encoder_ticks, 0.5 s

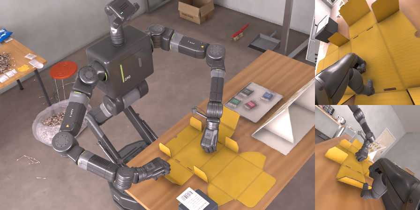R joints 55 57 -62 78 141 -58 -89, 497 -227 77, 12 50 -86, 17 84 51, 8, tips 16 19 105, 20 42 63, 6 43 74, -10 40 66, -21 39 60. L joints 84 23 -103 77 93 -51 -23, 508 54 -8, -6 26 -96, -26 93 27, 12, tips 16 -16 107, 21 -42 63, 7 -43 74, -10 -40 66, -21 -39 60. Torso joints 265. Base. Camera 1310 -857 1381, -59 46 -66, 69 71 -11
2669,2694,1340,2940,3652,1387,1039,8,16,19,105,20,42,63,6,43,74,-10,40,66,-21,39,60,2999,2307,873,2920,3102,1471,1792,12,16,-16,107,21,-42,63,7,-43,74,-10,-40,66,-21,-39,60,265,0,0,2048

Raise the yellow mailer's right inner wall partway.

2691,2688,1323,2973,3587,1417,1104,10,17,17,106,21,42,64,6,43,74,-10,40,67,-21,39,59,3000,2308,875,2923,3098,1471,1794,11,16,-17,107,21,-41,64,6,-43,75,-11,-40,66,-21,-39,59,264,0,0,2048
